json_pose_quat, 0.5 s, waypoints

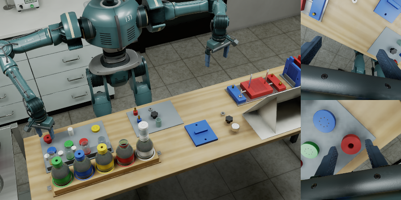R 318 -458 860, 0 1 -100, -56 -83 -1, 56. L 371 420 1119, 1 0 -100, 29 -96 1, 110. Base. Camera 1576 -302 2169, -69 22 -69, 33 94 -3
{"right": {"position": [0.318, -0.458, 0.860], "rotation": [0.004, -0.957, 0.290, 0.000], "gripper": 0.056}, "left": {"position": [0.371, 0.420, 1.119], "rotation": [0.002, 0.989, 0.148, 0.004], "gripper": 0.110}, "base": [0.000, 0.000, 0.000]}

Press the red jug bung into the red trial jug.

{"right": {"position": [0.317, -0.455, 0.846], "rotation": [0.001, -0.957, 0.289, -0.001]}, "left": {"position": [0.372, 0.419, 1.119]}}
